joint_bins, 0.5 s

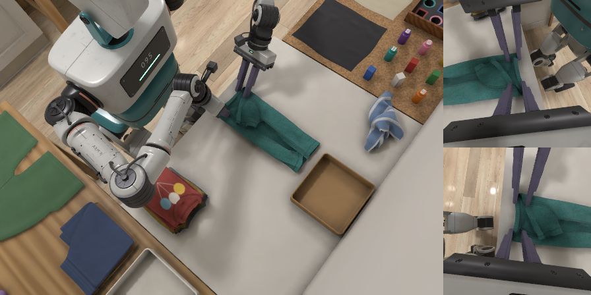R joints 101 16 -95 121 -95 69 29, 332 60 18, 15 28 -95, 97 -21 9, 24. L joints 84 71 -85 125 -70 66 -53, 352 157 19, -3 -54 -84, -98 20 -9, 24. Torso joints 219. Base. Camera 692 -330 1065, -26 25 -93, 85 52 -10

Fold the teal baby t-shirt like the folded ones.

128 129 129 126 130 128 124 14 128 127 128 126 128 127 127 14 128 128 128 128
